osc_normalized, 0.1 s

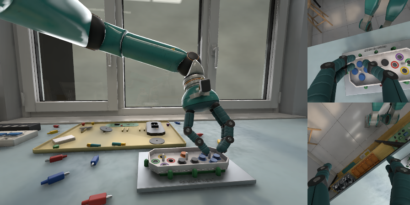R 347 -270 237, 0 0 -100, 0 100 0, 126, tips 0 -75 146, 12 74 147, -12 74 147. L 454 91 59, -35 -38 -86, -44 87 -20, 17, tips 0 18 146, 12 -16 146, -12 -16 147. Base. Head 34 6. Camera 163 52 182, 82 56 -10, 56 -83 0

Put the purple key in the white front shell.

[0.000, 0.000, 0.000, 0.000, 0.000, 0.000, -1.00, 0.000, 0.000, 0.000, 0.000, 0.000, 0.000, 0.000, 0.000, 0.000, 0.015, 0.012, 0.014, 0.000, -0.001, -0.083, 0.68, 0.000, 0.020, 0.000, 0.000, -0.019, 0.009, 0.000, -0.020, 0.003, 0.000, 0.000, 0.000, 0.000, 0.000]
